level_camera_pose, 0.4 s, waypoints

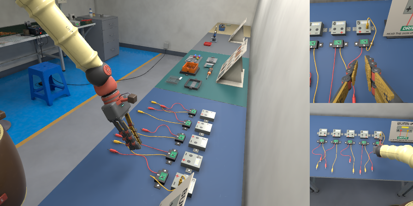R -47 512 593, 45 88 -17, -36 0 -93, 20. Base. Camera 639, 2 50 87, 100 -5 0
R488628398545588483464500407020 B500500500

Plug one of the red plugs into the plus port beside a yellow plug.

R471640414502600500465500406020
